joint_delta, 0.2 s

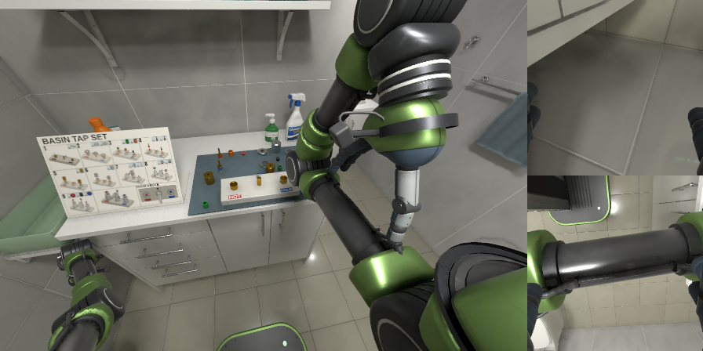R joints -2 77 130 -2 113 1, 268 -210 1272, 0 0 -100, 100 0 0, 126, tips 0 -75 146, 12 74 147, -12 74 147. L joints 41 35 45 -27 -85 -30, 526 684 622, 33 34 -88, -94 6 -33, 126, tips 0 75 145, 12 -74 147, -12 -74 147. Torso joints 481. Base. Camera 116 -14 1491, 71 -14 -69, -19 -98 0

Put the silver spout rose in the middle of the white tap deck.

R500500500500500500500 L520422632500461458500
